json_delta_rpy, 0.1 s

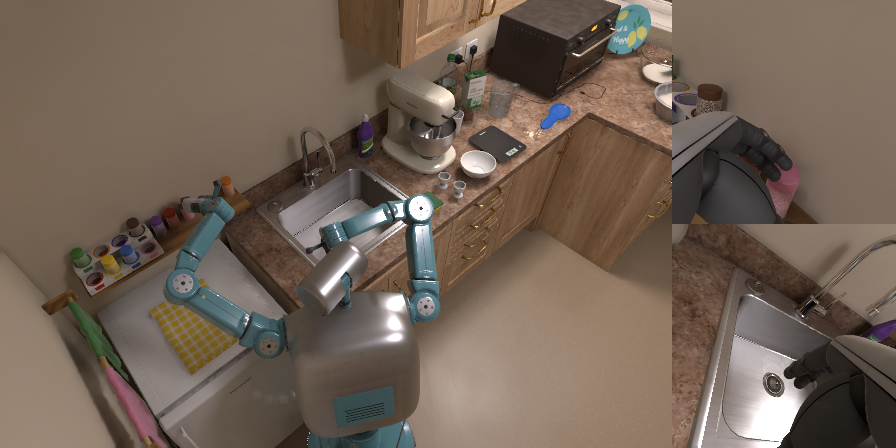R 410 3 1074, 0 0 -100, 100 0 0, 96, tips 15 -12 123, 21 106 124, 4 106 125. L 655 424 1193, 84 -3 -55, -4 -100 -1, 56, tips 15 -11 124, 21 -82 125, 4 -82 126. Base. Camera -638 98 2399, 65 -8 -75, -19 -98 -6

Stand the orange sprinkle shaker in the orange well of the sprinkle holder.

{"left": {"position": {"x": 11.9, "y": -14.7, "z": -0.6}, "rotation": {"roll": -0.4, "pitch": -0.1, "yaw": -3.1}}}
